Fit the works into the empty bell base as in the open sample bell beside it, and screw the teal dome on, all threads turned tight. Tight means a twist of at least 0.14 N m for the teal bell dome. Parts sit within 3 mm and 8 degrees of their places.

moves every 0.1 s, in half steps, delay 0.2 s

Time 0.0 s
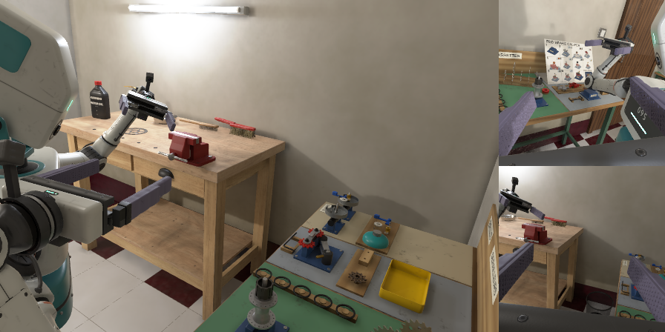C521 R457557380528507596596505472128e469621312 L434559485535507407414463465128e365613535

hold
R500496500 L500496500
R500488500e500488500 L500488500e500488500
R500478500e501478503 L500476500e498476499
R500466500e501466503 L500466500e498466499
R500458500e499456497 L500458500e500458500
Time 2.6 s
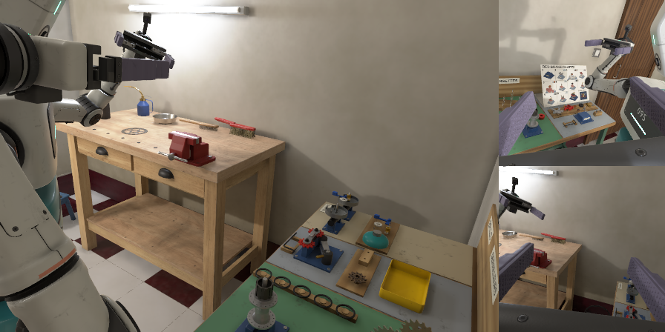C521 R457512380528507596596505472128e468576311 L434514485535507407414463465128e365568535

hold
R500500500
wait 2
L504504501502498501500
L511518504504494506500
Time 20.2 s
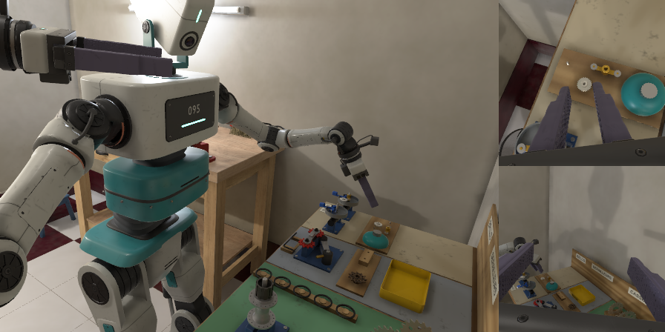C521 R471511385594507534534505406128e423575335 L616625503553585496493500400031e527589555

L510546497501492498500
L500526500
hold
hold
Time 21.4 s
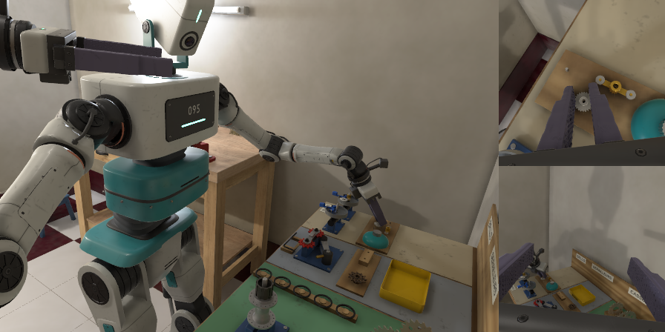C521 R471511385594507535534505406128e423575335 L623640502555584504506500400020e528594546

hold
hold
hold
hold
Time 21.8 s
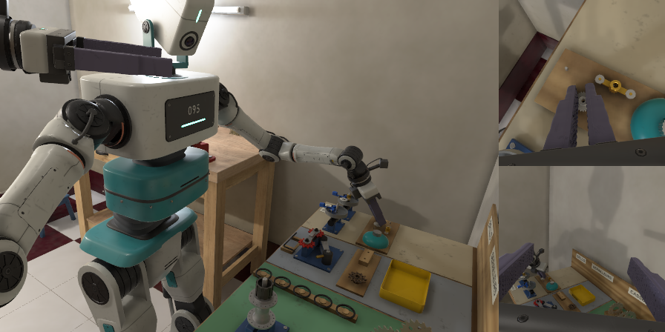C521 R471511385594507535534505406128e423575335 L623640502554584503506500400011e529594546

hold
L500492500
L500480500
L502454501
L499432502501498498500
L489416500500494500500e520466510
L473414498500490500500e519466512
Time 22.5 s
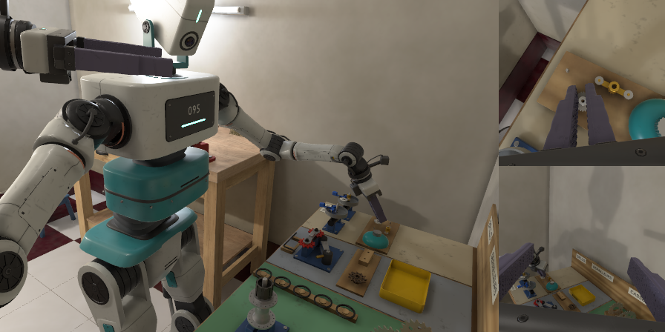C521 R471511385594507535534505406128e423575335 L623635502554584503506500400011e529593546

L448430496500488500500e508470523
L421458494499488502500e500466537
L406480492499486502500e494470541
L400496492499486502500e494470536
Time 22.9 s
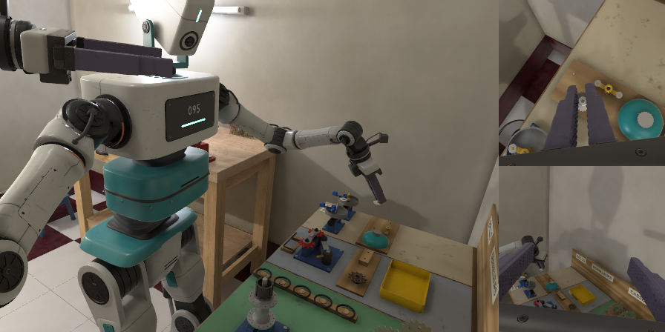C521 R471511385594507535534505406128e423575335 L617618501555583507512500401011e532586550

L399502489499488502500e498466532
L400504490499488502500e503462525
L411518492501488503500e504472517
L427532494501490503500e500490506
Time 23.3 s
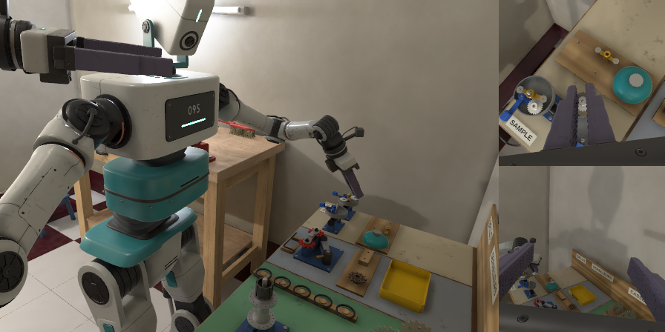C521 R471511385594507535534505406128e423575335 L596615499554583512522500402011e531579558

L456540497499494502500
L486540498499496502500
L498528499
hold
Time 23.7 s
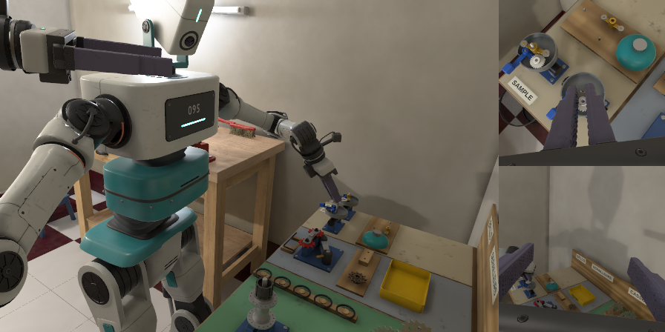C521 R471511385594507535534505406128e423575335 L580621498553583516528500404011e531576561

hold
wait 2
L500502500
L500506500
L500510500
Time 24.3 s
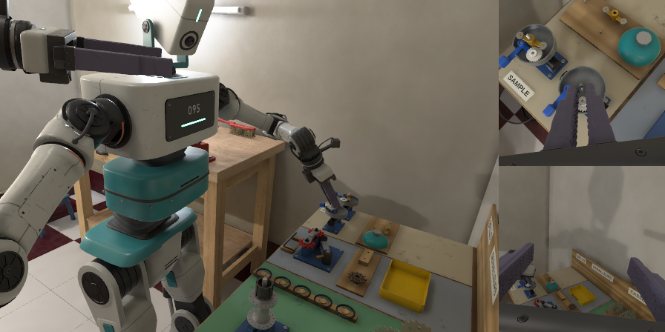C521 R471511385594507535534505406128e423575335 L580624498552584516529500404011e530577561

L500508500
L500504500
hold
hold
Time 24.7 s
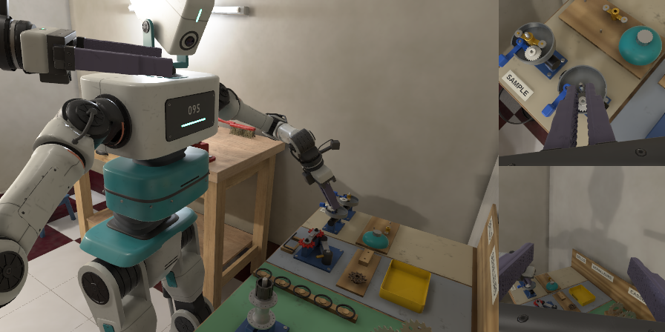C521 R471511385594507535534505406128e423575335 L580626498552584516529500404011e530578561

L500508500
L500516500
L500514500
L500508500500500500510
L500504500500500500507
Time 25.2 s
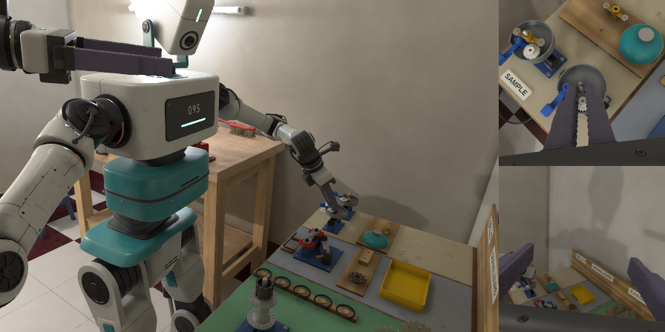C521 R471511385594507535534505406128e423575335 L580627498552584516529500404011e530578561

hold
hold
hold
L498504499
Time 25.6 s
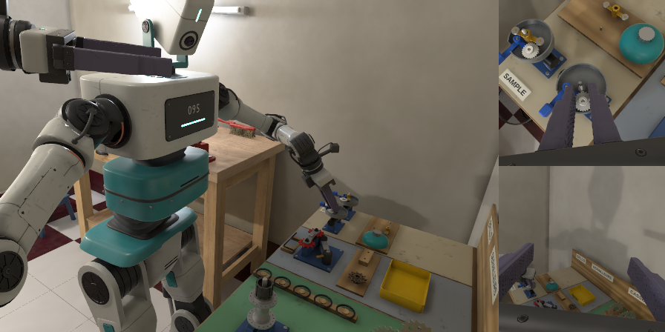C521 R471511385594507535534505406128e423575335 L580628498553584516529500404021e530579561

L496504499
hold
hold
L496476499
L503450499499502502503
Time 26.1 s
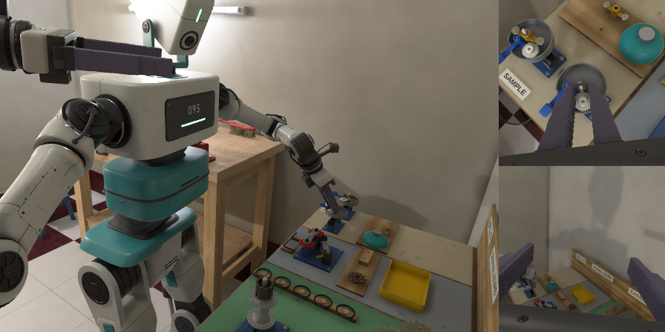C521 R471511385594507535534505406128e423575335 L580628498553583516529500404019e530579561

L536448495500504500500
L571468490500504500508
L590486485500506500500
L597496485501508498506
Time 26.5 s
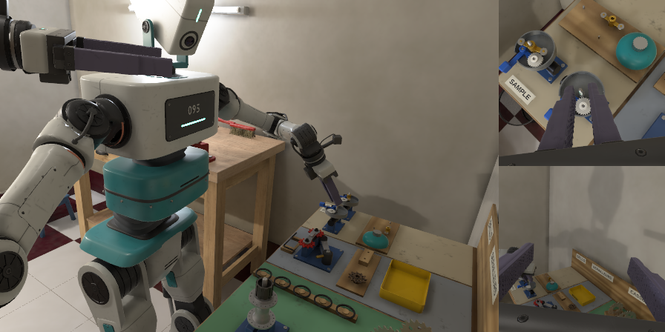C521 R471511385594507535534505406128e423575335 L583620498553584515528500404021e532576560

L597504485501510498500
L597512485499512497505
L595522484499510497500
L590534487500510496503
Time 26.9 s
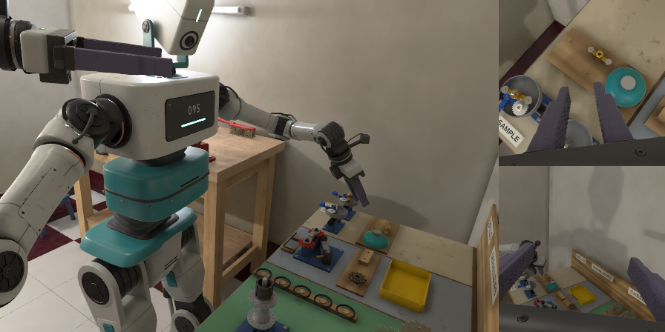C521 R471511385594507534534505406128e423575335 L603619495553584513523501403032e536576553

L576548488500510496500
L558558491501508498500
L533554494
L512544496499502497500
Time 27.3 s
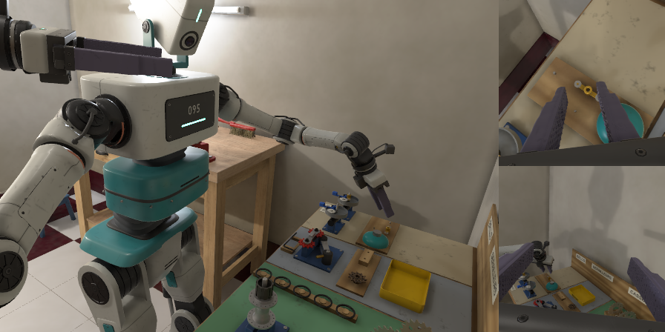C521 R471511385594507534534505406128e423575335 L622626492555583509516500401040e540578545

L500526500
L499510502
hold
hold
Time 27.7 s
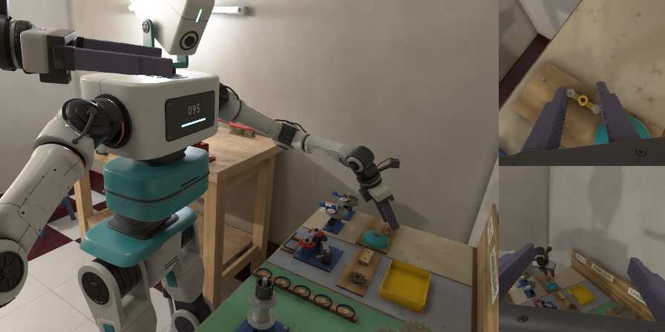C521 R471511385594507534534505406128e423575335 L626635491555583508514500401040e540581542

L500508500500500500486
L500516500500500500481
L500516500
L500510500
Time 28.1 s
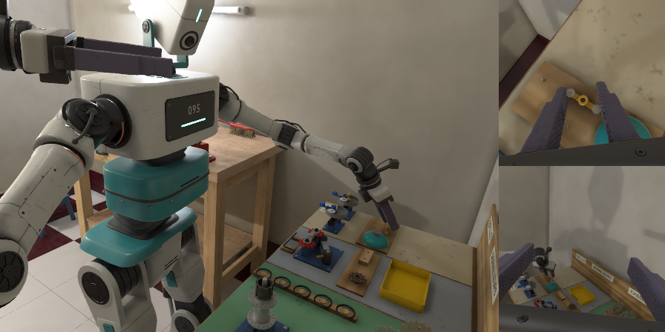C521 R471511385594507535534505406128e423575335 L626636491556583507514500401040e539581542

L500506500
hold
hold
L500498500500500500486
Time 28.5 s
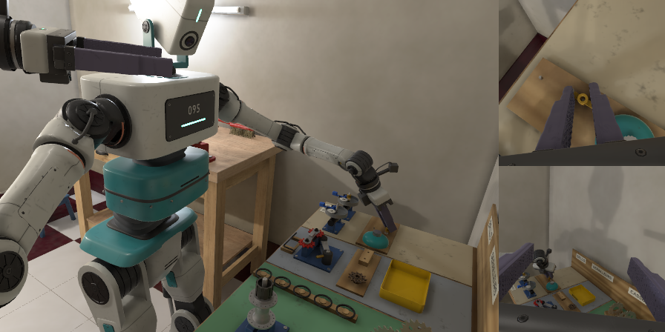C521 R471511385594507535534505406128e423575335 L626639491555583507514500401021e539582542

hold
hold
L500500500
hold
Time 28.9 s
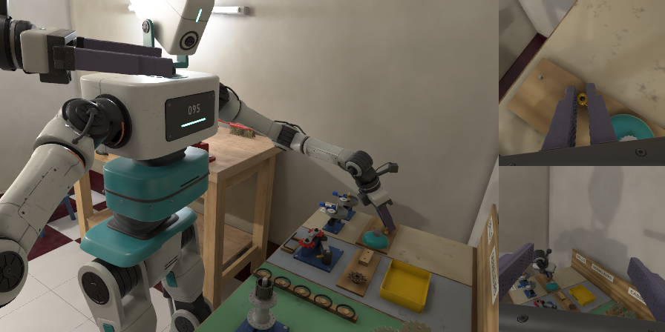C521 R471511385594507535534505406128e423575335 L626639491555583507514500401013e539582542

hold
L500492500
L500478500
L500456500
L497436501
L493420501
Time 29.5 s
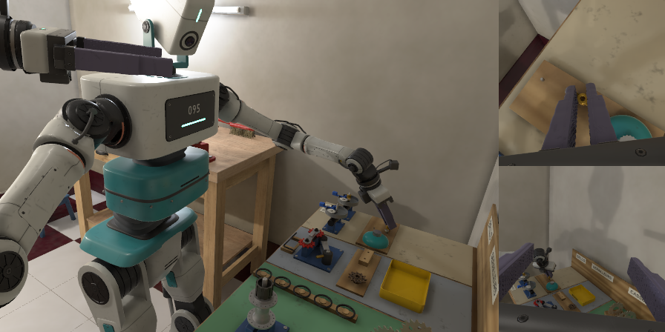C521 R471511385594507535534505406128e423575335 L626635491556583507513500401013e539581542

L484414502
L458424509
L432444514500498500500
L415472518
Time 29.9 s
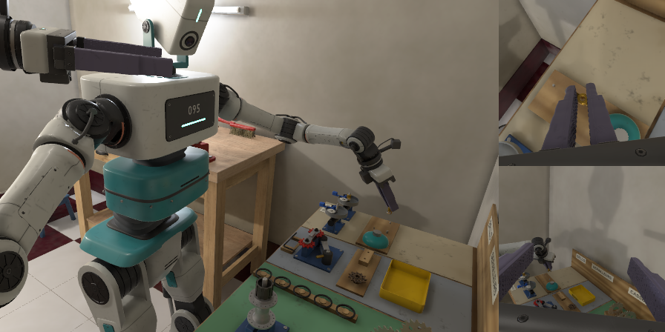C521 R471511385594507535534505406128e423575335 L624618491556583507514499401013e541576544

L408492519
L404502519501498503500
L404504519
L408506519
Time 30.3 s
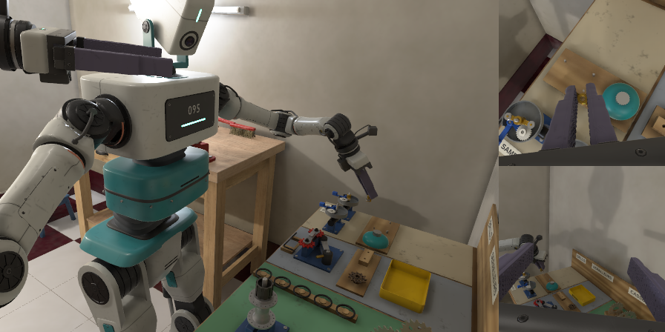C521 R471511385594507535534505406128e423575335 L605612495556582508514499401013e536573555

L418510516499498502500
L445522512
L472532506
L489524500
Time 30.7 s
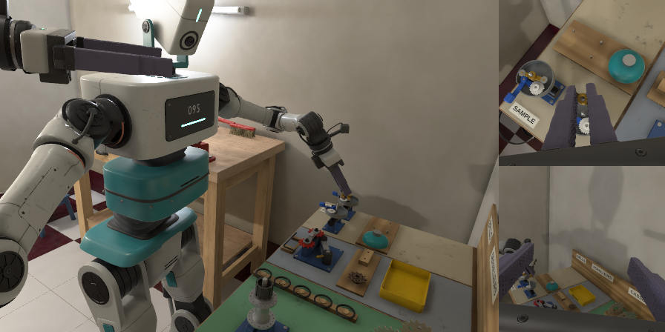C521 R471511385594507535534505406128e423575335 L586613499556582508515499401013e530572564

hold
L500502500
hold
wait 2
L499506502
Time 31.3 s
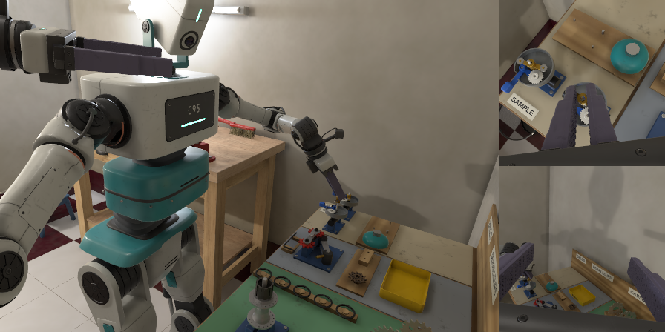C521 R471511385594507535534505406128e423575335 L584617499555583508516499401013e529572566

L500512504
L500516504
L499516502
L499510502
hold
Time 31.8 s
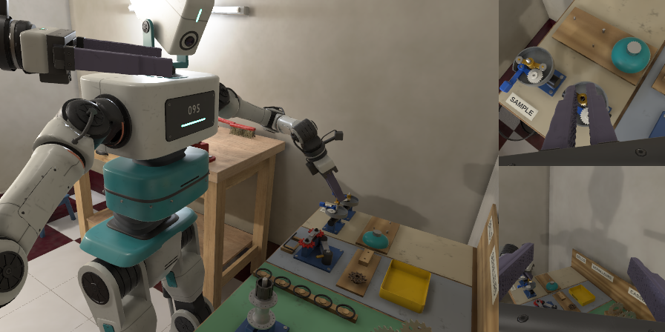C521 R471511385594507535534505406128e423575335 L584619500556583508515499401013e528572566

hold
L499502502
L499498502
Le504492500
L499498504
L499502504
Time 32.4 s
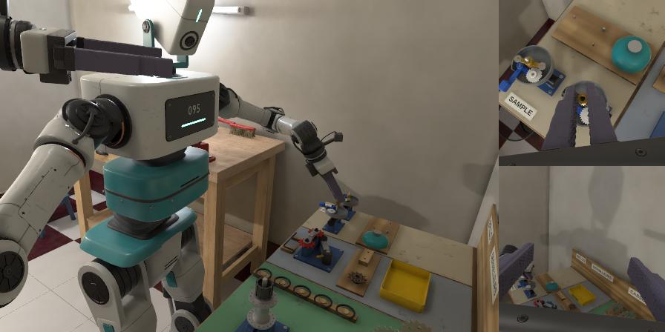C521 R471511385594507535534505406128e423575335 L584620500556583508515499401013e528573566

L499504504
L499506504
hold
hold
L499502504
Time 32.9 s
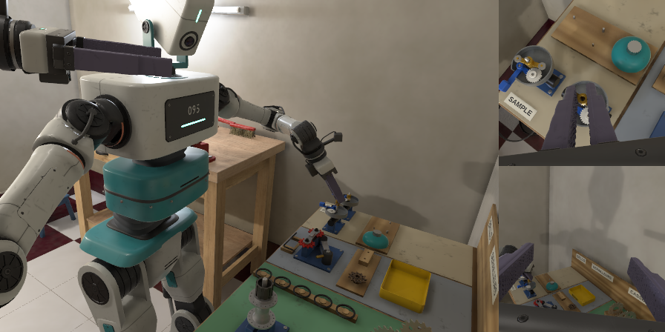C521 R471511385594507535534505406128e423575335 L584620500556582507515499401013e528572567

L499498504
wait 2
L499502504
L499504504
L499506504
hold
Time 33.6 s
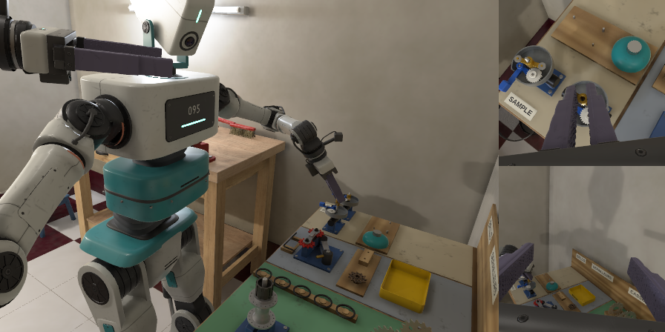C521 R471511385594507535534505406128e423575335 L584620500556583507515499401013e528572567

hold
L499502504
L499498504
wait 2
L499502504
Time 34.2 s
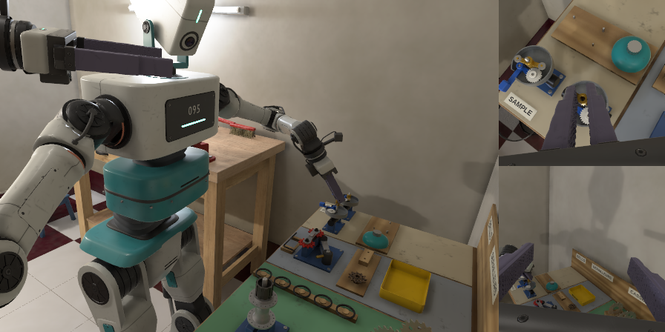C521 R471511385594507535534505406128e423575335 L584620500556583507515499401013e528572567

L499504504
L499506504
hold
hold
L499502504
L499498504
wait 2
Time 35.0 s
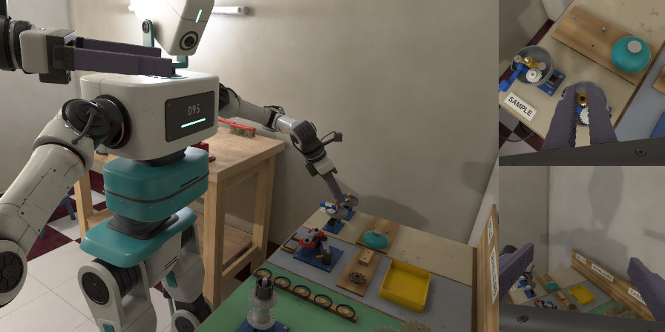C521 R471511385594507535534505406128e423575335 L584620500556583508515499401013e528572567

L499502504
L499504504
L499506504
hold
hold
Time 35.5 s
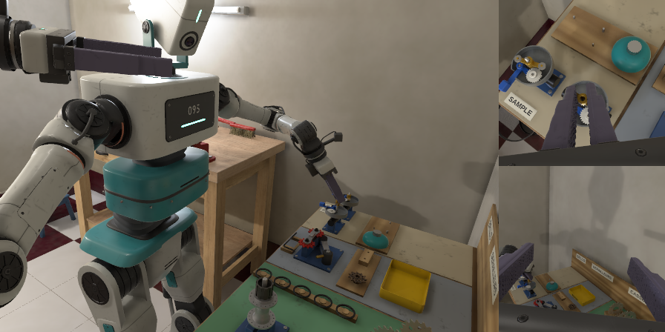C521 R471511385594507535534505406128e423575335 L584620500556583507515499401013e528572567

L499502504
L499498504
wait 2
L499502504
L499504504
L498506506
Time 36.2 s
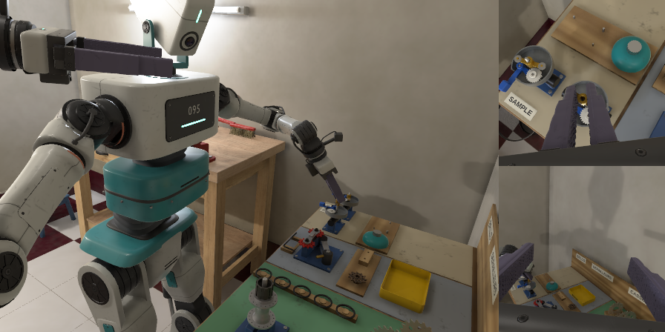C521 R471511385594507535534505406128e423575335 L584620500556583507515499401013e528572567

hold
hold
L499502504
L499498504
hold
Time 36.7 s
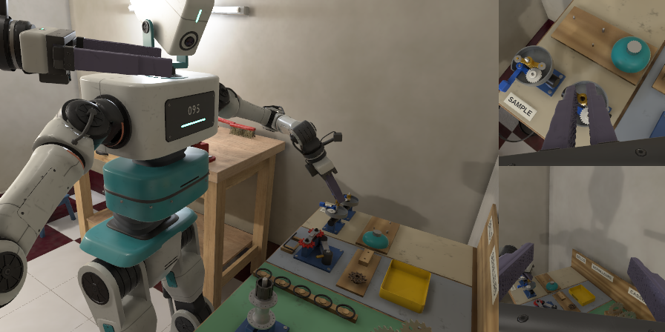C521 R471511385594507535534505406128e423575335 L584620500556582507515498401013e528572567

hold
L498502506
L498504506
L498506506
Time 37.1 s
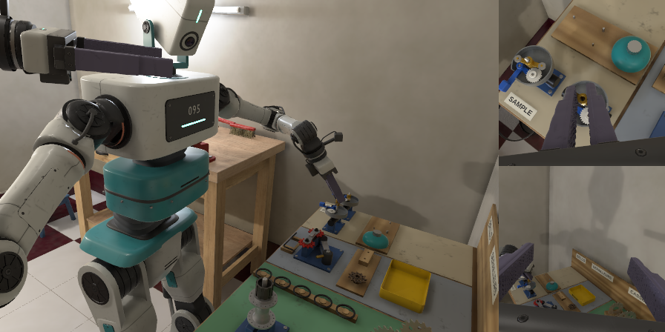C521 R471511385594507535534505406128e423575335 L584620500556583507515499401013e528572567

hold
hold
L498502506
L498498506
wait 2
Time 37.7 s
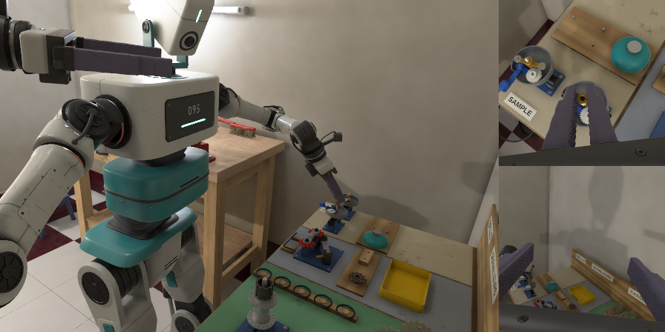C521 R471511385594507535534505406128e423575335 L584620500556582507515498401013e528572567

L500502506
L500504506
hold
L498504506
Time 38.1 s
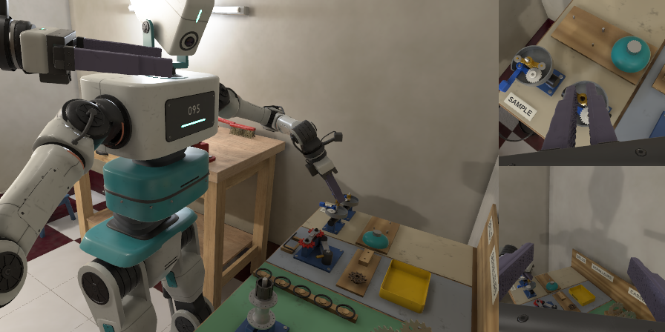C521 R471511385594507535534505406128e423575335 L584620500556583507515498401013e528571567

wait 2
L499498502
L500492500
L498498499
L498508499
hold
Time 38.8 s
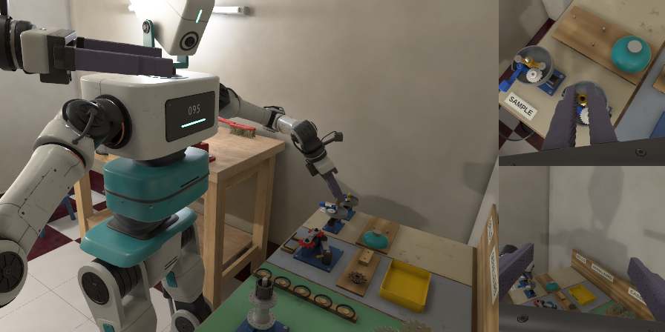C521 R471511385594507535534505406128e423575335 L584620500555583508515499401013e528572567

L500504500
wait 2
L500502500
L500498500
L501498498
hold
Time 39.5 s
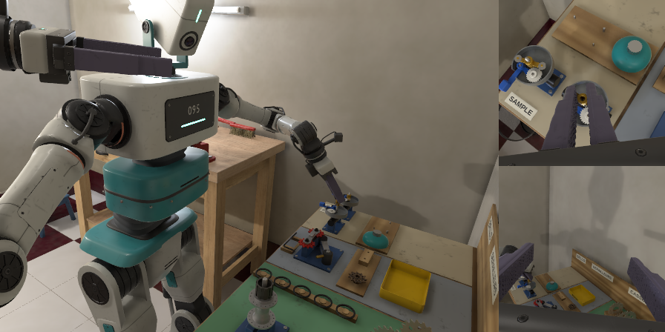C521 R471511385594507535534505406128e423575335 L584620500556583508516499401013e528572566

L499502497
L500504500
L500504500
hold
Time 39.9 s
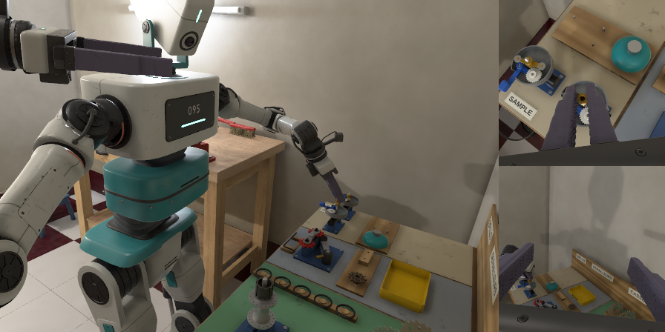C521 R471511385594507535534505406128e423575335 L584620499555583508516499401013e528572566

hold
L500510500
L500518500
L500522500
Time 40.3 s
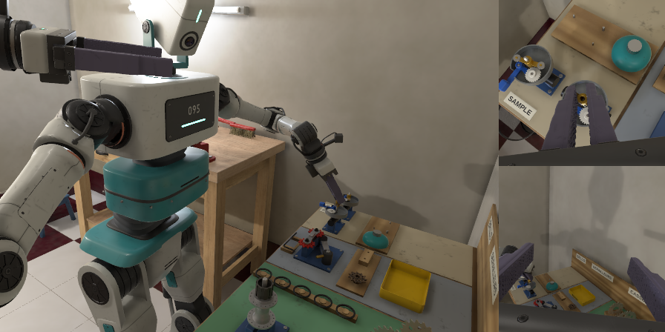C521 R471511385594507535534505406128e423575335 L584621499555583508516499401013e528573566

L500518500
L500512500
L500506500500500500510
L500502500500500500508
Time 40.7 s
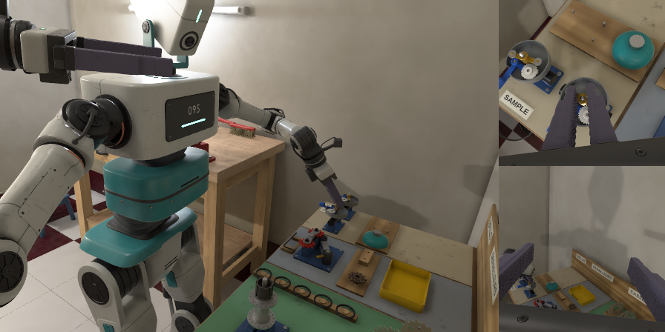C521 R471511385594507535534505406128e423575335 L584625499555583508516499401013e528574566

hold
L500500500
hold
hold
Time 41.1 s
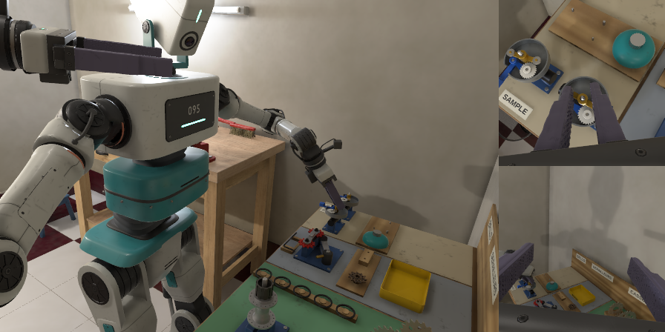C521 R471511385594507535534505406128e423575335 L584626499555583508516499401022e528574566

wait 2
L506476496499496502500
L513454490497490503504
L523464481493480508500
L531486476490470513508
L535498473488466514500
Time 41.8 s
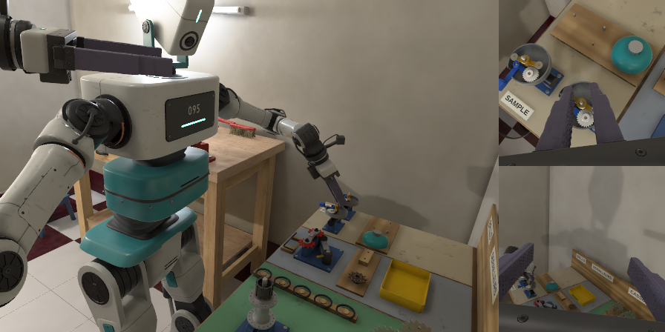C521 R471511385594507535534505406128e423575335 L586621498554584509519498402021e530574564

L532500474488466514513e532502448
L527502476488468514500e532482457
L527502476487468512518e529482460
L526504478487466512500
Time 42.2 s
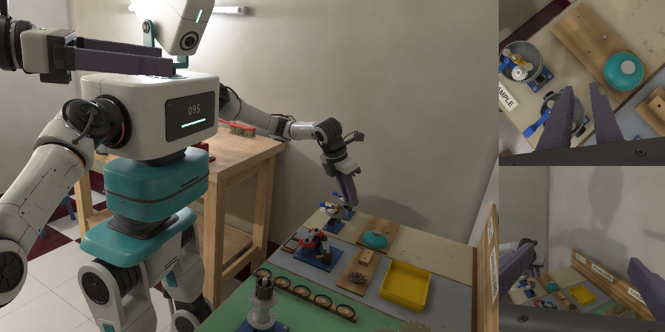C521 R471511385594507534534505406128e423575335 L593619493542590513542494410021e537577551

L526506478488466514504
L526506478488466514500
L524508477487466512505e518488460
L525508476487468512500e517482464
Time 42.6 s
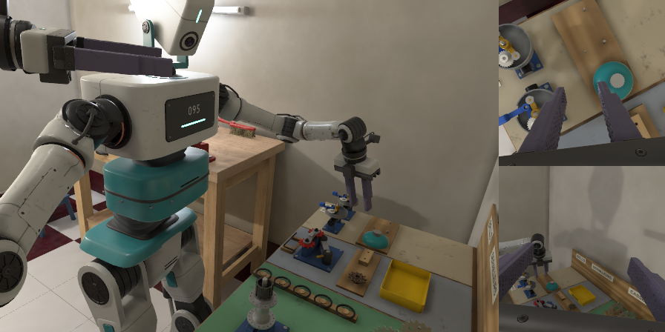C521 R471511385594507534534505406128e423575335 L599620488529595514565491424043e543575541

L527510476488468513504
L527514476488466513500
L527520476487466512504
L524528477487466512500
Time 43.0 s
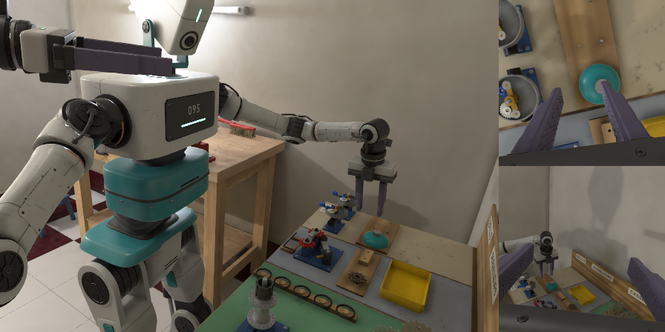C521 R471511385594507534534505406128e423575335 L604622483515598510582493444052e546572532

L519536480488468513500
L512542486490476509500
L505542493493484506500
L502528501
